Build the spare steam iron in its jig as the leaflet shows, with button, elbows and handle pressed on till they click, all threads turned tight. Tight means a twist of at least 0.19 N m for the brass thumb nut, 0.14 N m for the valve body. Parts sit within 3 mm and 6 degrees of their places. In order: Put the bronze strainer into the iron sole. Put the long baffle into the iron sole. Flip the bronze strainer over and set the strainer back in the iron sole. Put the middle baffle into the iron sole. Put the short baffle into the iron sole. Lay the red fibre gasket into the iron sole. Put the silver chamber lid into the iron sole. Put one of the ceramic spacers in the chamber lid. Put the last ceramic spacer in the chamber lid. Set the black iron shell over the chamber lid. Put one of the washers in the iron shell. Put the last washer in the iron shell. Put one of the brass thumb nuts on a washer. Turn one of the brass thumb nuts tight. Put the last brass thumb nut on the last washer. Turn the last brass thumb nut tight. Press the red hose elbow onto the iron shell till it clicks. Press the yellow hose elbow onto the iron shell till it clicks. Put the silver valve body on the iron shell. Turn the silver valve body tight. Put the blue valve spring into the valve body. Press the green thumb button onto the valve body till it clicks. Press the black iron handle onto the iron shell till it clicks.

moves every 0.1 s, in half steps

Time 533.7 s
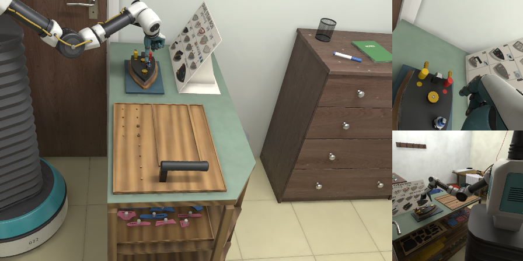C537 R479713652499600500519500598066t515492624i515602625m506544574r490540566l479539560e407680595

hold
hold
hold
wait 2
R490496485499492498500t501515501i500483500
R482496463499482498500t501516500i500482499
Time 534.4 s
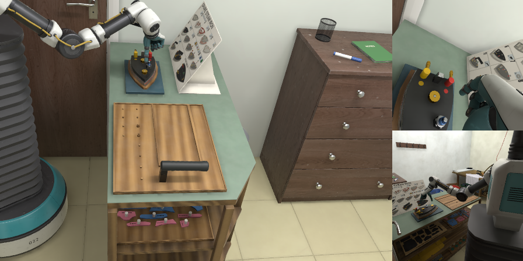C537 R478713652500600500518500598065t515492624i515601625m506544574r490540566l479539560e407680594

R469496429500466500500t500514497i500485494
R460496408501456502500t500510491i501487483
R453496393500448500500t500512484i501489486
R452496391500446500500t500510486i501490491
R451496390500446500500t501511491i501491498
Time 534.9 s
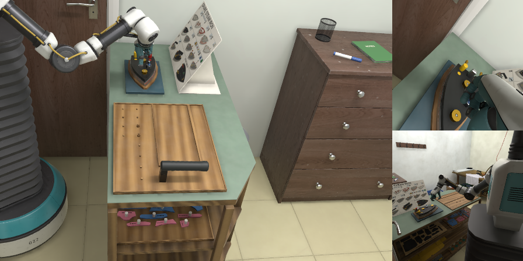C537 R468713627501600500477500597028t516517608i516574608m506544574r490540566l479539560e408683572

R451498390501448502500t501510497i501495499
R452498391500448503500t500501499i500499499
R452496391498446501500t500501499i500498499m500500498r500500498l500500498
R452496391498446501500t500501500i500498501m500499500r500501500l500499500
R451496390498446501500i500498501m500500501r500500501
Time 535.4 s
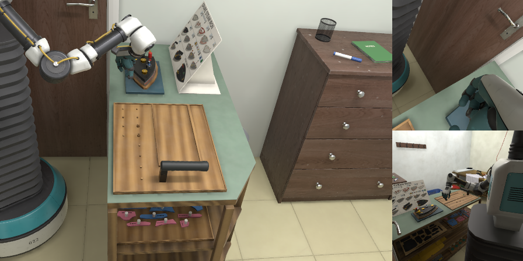C537 R457713600501600500437501577018t517523606i517569608m506543574r490540565l478539559e408677546

R452496388501446502500t500501500m500500501r500500501
R453496390501448502500t500503499i500496498m500500498r500500498l501501499
R452496391498448501500t500501500i500499499m500500499r500500499l501501500
R454496397498450501500t501501500i500501500m500500501r500500501
R464496418498460501500
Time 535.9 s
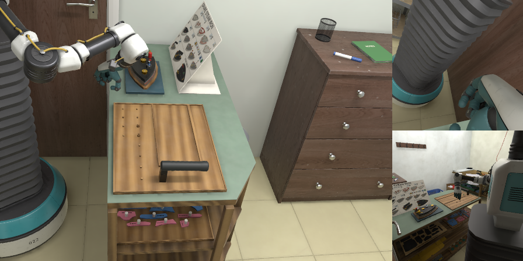C537 R445713574501600500410501543016t517525606i517568607m506543574r490540566l479539560e405660522

R476496444501472502500m500500501
R487498472500484500500
hold
hold
hold
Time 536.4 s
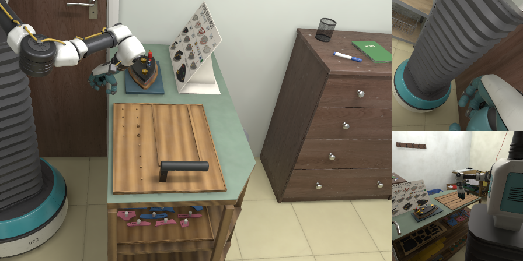C537 R443713568501600500406501534016t517525606i517568607m506543574r490540566l479539560e405651517

hold
hold
hold
R499498498
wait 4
B499499501
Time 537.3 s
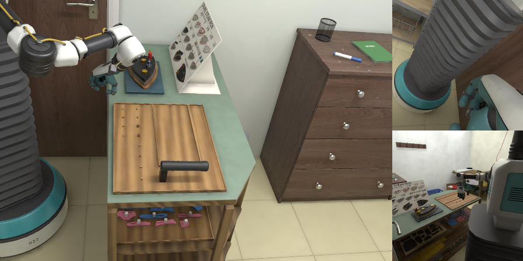C537 R443713568501600500406501534016t517525606i517568607m506543574r490540566l479539560e405651517

B498496502
B497493504
B496491505
R500498500 B494488506
B492486507
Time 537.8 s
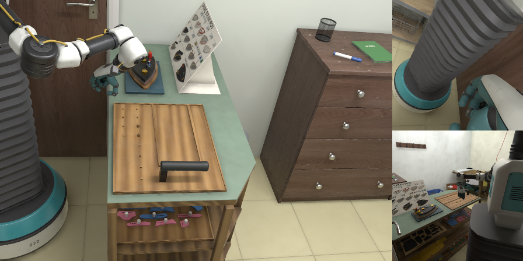C537 R445713566501600500405501532016t517525606i517568607m506543574r490540566l479539560e408651514

B491483509
B490481511
B489478512
B488476513
B487473514
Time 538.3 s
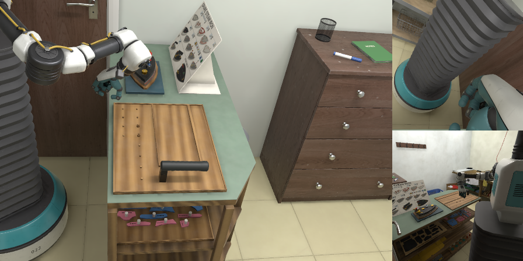C537 R449713560501600500404501529016t517525606i517568607m506543574r490540566l479539560e414651506

B486471515
B485469516
B484468517
B483466518
B482464519
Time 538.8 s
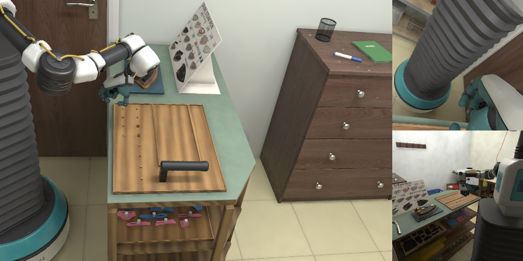C537 R456713551501600500403501524016t517525606i517568607m506543574r490540566l479539560e425651495

B482463520
B481462520
B481461521
B480461521
B480460522
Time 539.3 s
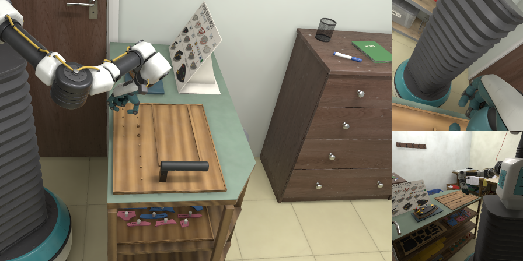C537 R466713539501600500401501516016t517525606i517568607m506543574r490540566l479539560e439651482

B480459522
B480458522
B479458522
B480459522
B480459522
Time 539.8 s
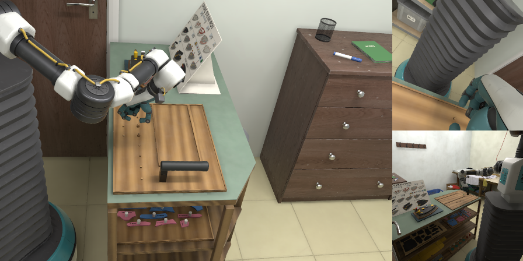C537 R478713528501600500400501508016t517525606i517568607m506543574r490540566l479539560e455651469

B480459521
B480460521
B481461521
B481461521
B482463520
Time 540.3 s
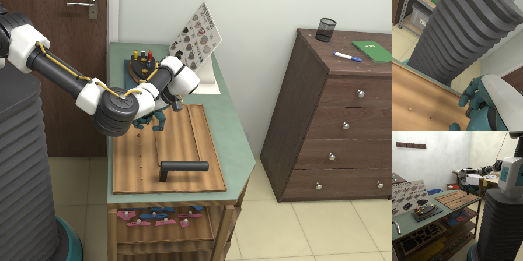C537 R490713519501600500400501500016t517525606i517568607m506543574r490540566l479539560e471651458

B482465519
B483466518
B484467517
B485468517
B485471515
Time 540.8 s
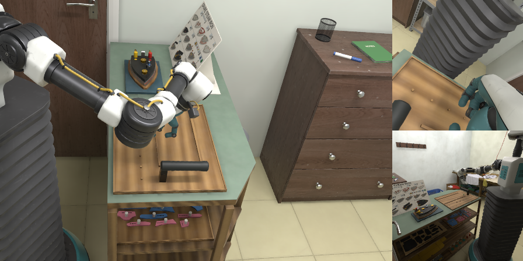C537 R500713511501600500400501493016t517525606i517568607m506543574r490540566l479539560e486651449

B486474514
B487476513
B489478512
B490480511
B492482510
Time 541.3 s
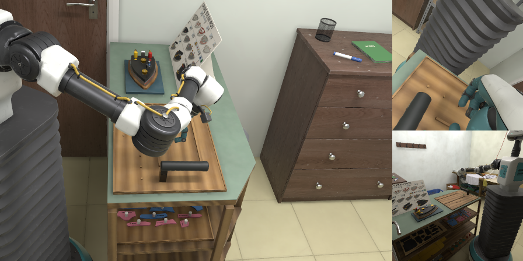C537 R508713507501600501401501489016t517525606i517568607m506543574r490540566l479539560e497651444

B493485508
B494487506
B495490505
B496493504
B497496502
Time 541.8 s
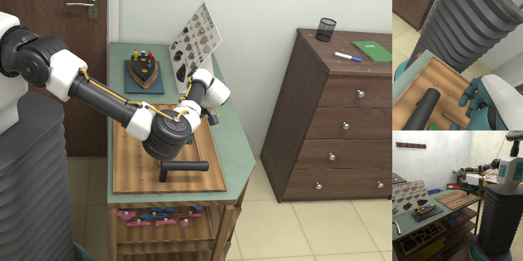C537 R512713504501600501401501486016t517525606i517568607m506543574r490540566l479539560e502651441

hold
hold
hold
hold
hold
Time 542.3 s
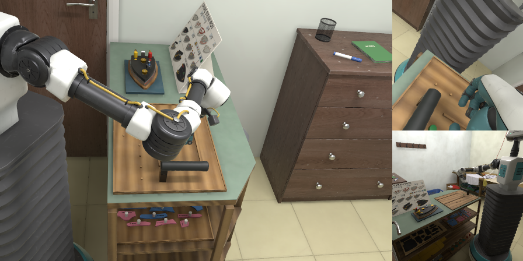C537 R512713504501600500401501486016t517525606i517568607m506543574r490540566l479539560e502651441

R498500501
R498512504
R498530510
R498556513498498501500
R496576514
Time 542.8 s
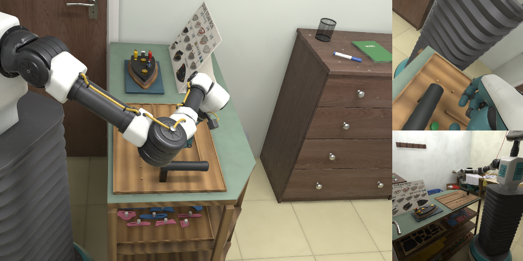C537 R513719505500600500401500486016t517525606i517569607m506543574r490540566l479539560e499661444

R495588510
R497588503
R497570500
R497550500
R497528500
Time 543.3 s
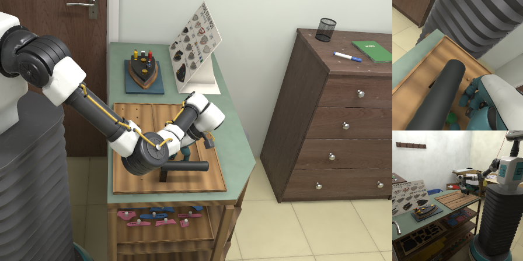C537 R512738507499600500401499486016t517525606i517569607m506543574r490540566l479539560e489678452

R499518498
R498508501
R498506501
hold
hold
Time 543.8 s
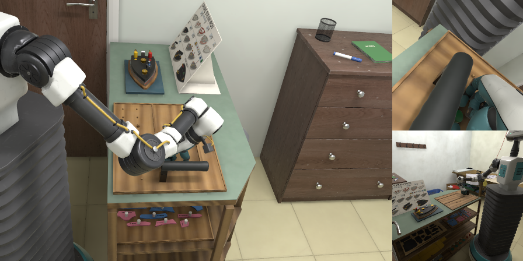C537 R512742507500600500401500485016t517525606i517569607m506543574r490540566l479539560e488680453

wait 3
R497500500
hold
R498502501
R500502500
R499502498
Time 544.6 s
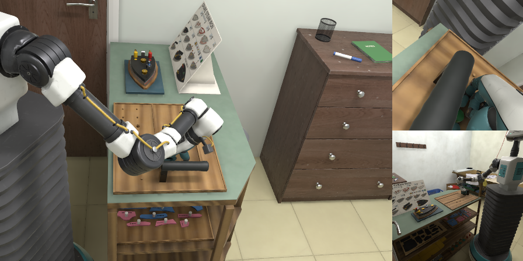C537 R512743507500600500401500485016t517525606i517569607m506543574r490540566l479539560e487681454

R497502500
R497502500
hold
R497496500
Rt499500501
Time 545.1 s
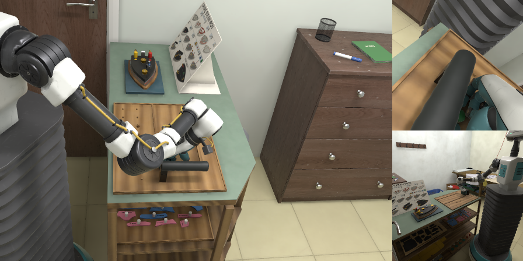C537 R512743506500600500401500485016t517525606i517568607m506543574r490540566l479539560e487681454

Ri499501502
R500498500
hold
hold
Rt501505499i501495500
Rt501505500
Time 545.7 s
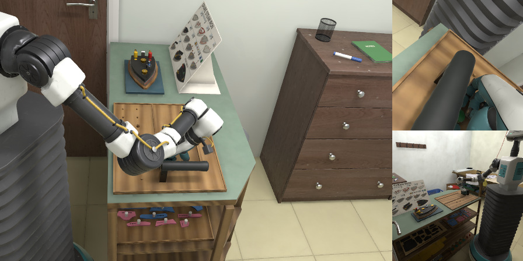C537 R512743506500600500401500485015t517526607i517568608m506543574r490540566l479539560e487681454

Ri501495500
Rt500502500i500495500
Ri500495500
Rt500502500i500495500
Rt500499500i500499500
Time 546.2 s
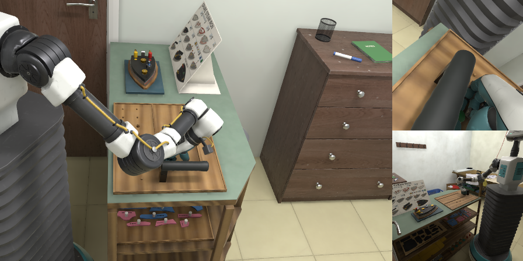C537 R512743506500600500401500485007t517531607i518561608m506543574r490540566l479539560e487681454

Rt500501499i500498499m500500499r500500499l500500499
Rt501503498i501497498m500500497r500500497l500500497
hold
Rt500504499i500496499m500500497r500500497l501500497
Rt499502499m500500497r500500497
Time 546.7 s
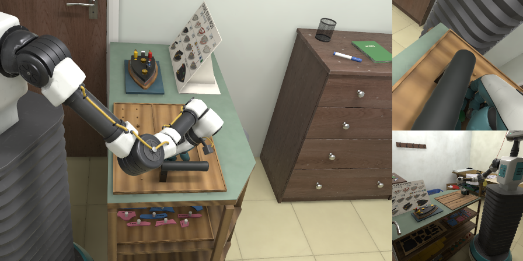C537 R512743506500600500401500486005t518532606i518560607m506543572r490540564l479540557e487681454

Ri500497499m500500497r500500497l500500498
Rt500502499i501496499m500500497r500500497l500500498
Rm500500497r500501498
Rt500503498i501495498m500500497r500501498l500501498
Rr500501498
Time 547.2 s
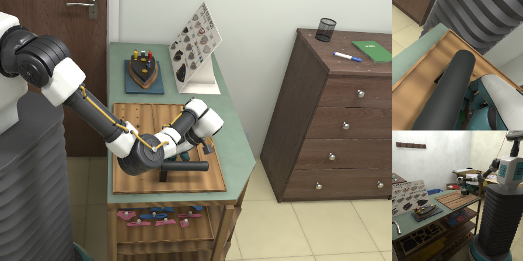C537 R512743507500600500401500485005t518532606i518560608m506543566r490541559l479540554e487681454

Rm500501498l500501498
Rm500501498r499501498
R497496500l500501499
R497494500
R497490500m500501499r500501499l500501499
R498484501t500502499i500496498
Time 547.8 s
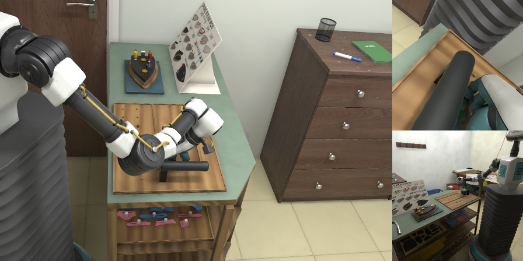C537 R512743506500600500401500485006t518532606i518560608m506545563r490542557l478542551e488681454

R498478501t500500499i500497499m500500501r500501501l501499501
R497470500m500499503r500500502l501499502
R497462500m500499504r500499503l501499503
R499440498t500501500
R500416500501500502500
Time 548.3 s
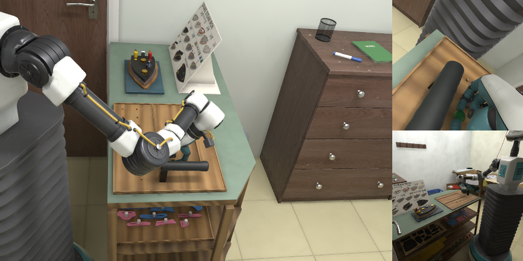C537 R512735506500600500401500486006t518532606i518560608m506544567r490541559l479541554e491675450

R500400500501502502500
R500398503
R505418512500510500500t500502499i501496498
R515444524500520500500
R526472536501528502500m500500499r500501499l500500499
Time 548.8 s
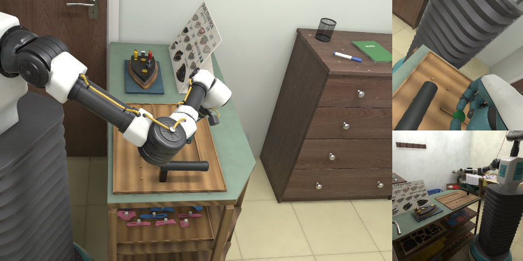C537 R514714509500600500400500492006t518532607i518560608m506544567r490541559l479541554e500660446

R529488543500534503500t499501499i500497498
R532496546498536501500m500500501r499500500l500499500
R533498548499538498500m500500501r500499501
R532498546502536499500
R532498546502538499500
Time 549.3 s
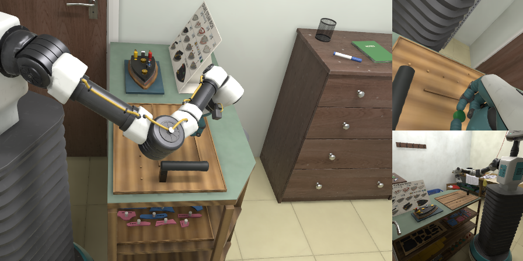C537 R522713520499600500403499522005t517532606i518560608m506544567r490541560l478540554e499665456

R532496546502538499500
R531496545499536498500
R524496537500528500500
R516496525502520499500
R509496513502512499500
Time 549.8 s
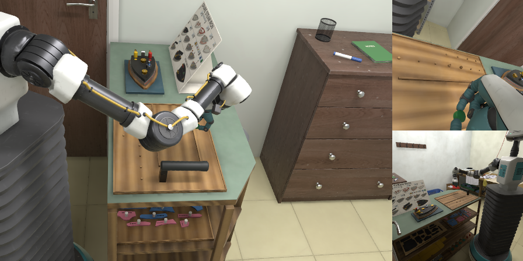C537 R530713530499600500412499548005t517532606i518560608m506544567r490541560l478540554e498668464

hold
hold
hold
hold
hold
B503501503
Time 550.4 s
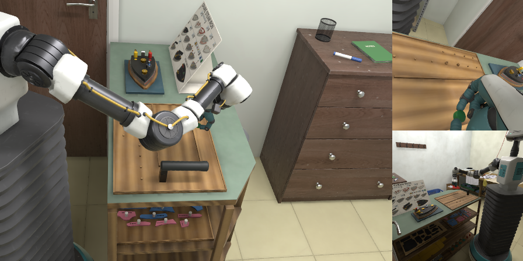C537 R530713530499600501413499550005t517532606i518560608m506544567r490541560l478540554e498668465

B509502511
B517505522
B526508533
B534510542
B539512548
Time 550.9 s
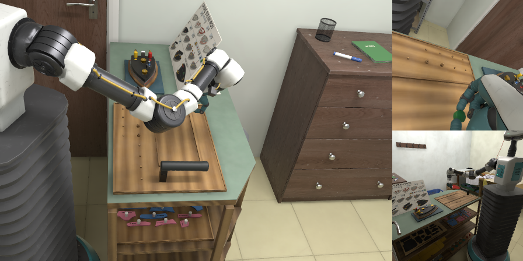C537 R526713553499600501409499542005t517532606i518560608m506544567r490541560l478540554e499668486

R498498504499500498500 B543514555
B546515559
B548516562
B548516561
B547516559
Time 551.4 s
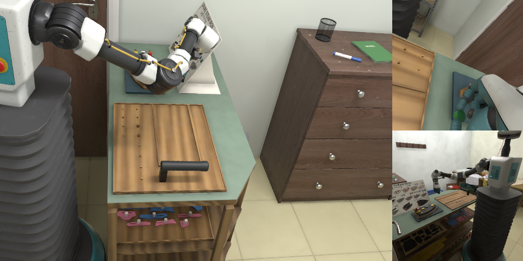C537 R504713612500600500402500520005t517532606i518560608m506544567r490541560l478540554e495668535

B544514555
Rt501500500m500500501r500500501l501500501 B539512550
B533510542
B527508534
B518506523
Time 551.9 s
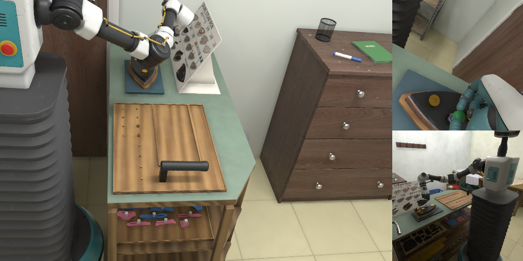C537 R482713649500600500400500504006t518531607i518560607m506544568r490541561l479540555e485668572

B510503513
hold
hold
hold
hold
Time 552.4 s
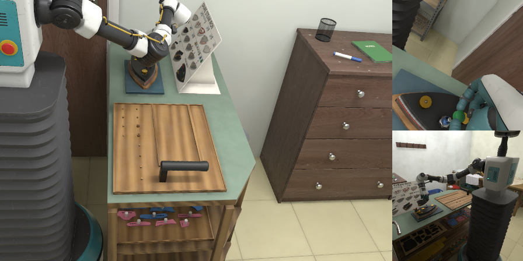C537 R480713650500600501400499503006t518531607i518560607m506544568r490541561l479540555e482668577

hold
R491512505
R488526508
R488536508
R493534504499500498500
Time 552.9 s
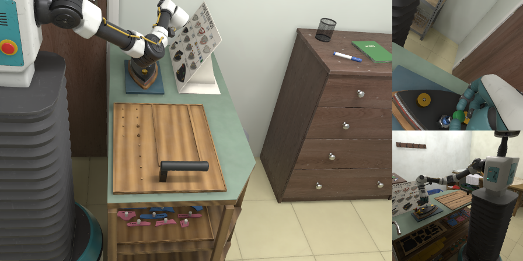C537 R478718652499600500400499503006t518531607i518560607m506544568r490541561l479540555e479670580

R494524500
R496512498
hold
hold
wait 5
R499496496
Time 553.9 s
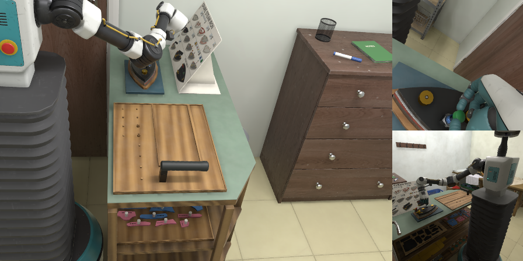C537 R478721653500600500400500503006t518531607i518560607m506544568r490541561l479540555e477672581

R499498493
R501502492
R500504494t499501499
R497504497
R496506498
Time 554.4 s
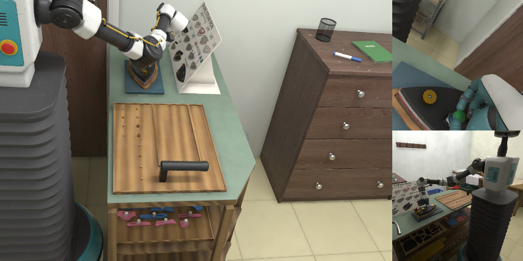C537 R478723652500600500400500503006t518532606i518560607m506544568r490541561l479540555e477672580

R497508497
R499506498
hold
Rt500501500
Ri500498500
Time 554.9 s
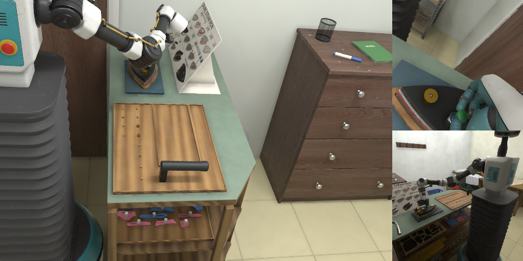C537 R478724652500600500400500503005t517532606i518559607m506544568r490541561l479540555e477673580

hold
hold
R494496500
hold
hold
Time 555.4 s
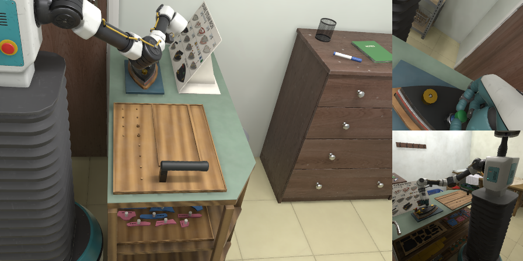C537 R478724652500600500400500503005t518532607i518559607m506544568r490541561l479540555e477673580

hold
hold
hold
Ri500499500
Rt500498500i500502500
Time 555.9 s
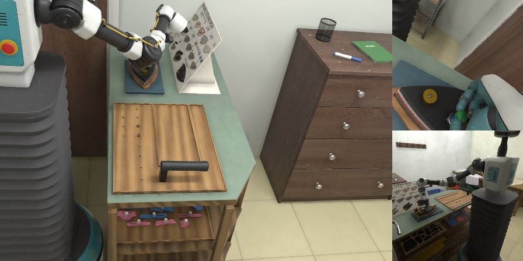C537 R478724652500600500400500503005t518532607i518559608m506544568r490541561l479540555e477673580

Rt500495500i500504500
Rt499494500i499507500m500500501r500500501l500500501
Rm500500504r500500502l500500502
Rt500499500m500500505r500499503
Rt500501500r500499503l500500502
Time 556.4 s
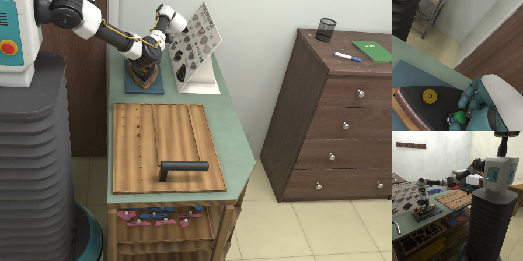C537 R478724652500600500400500503014t517526607i517566608m506544572r490541563l479540556e477673580

Rm500500502r500500502l500500502
Rr500500502
Rm500500501l500500501
Rl500500501
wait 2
R499494498501500502500
R499488498
R497482497
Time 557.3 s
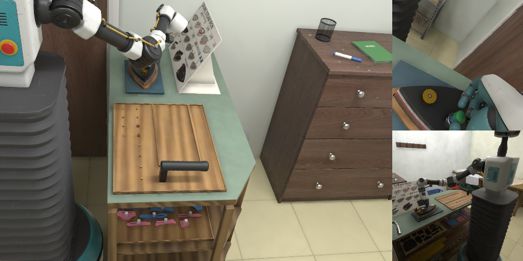C537 R478724652499600500400499503013t517527607i517567608m506544574r490540566l478540559e477673580

R497478497
R498478501
R501480507
R500486506
hold
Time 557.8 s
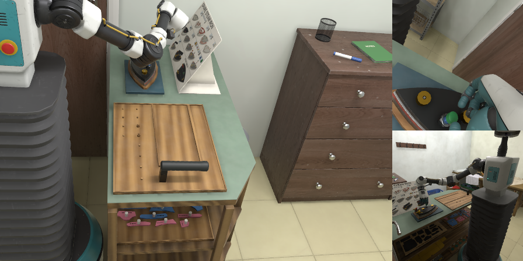C537 R478720653499600500400499503013t517527607i517567608m506544574r490540566l478540559e477671581

hold
R499496496502500499500t501505500i501495500
hold
Rt500504500i500495500
Ri501495500
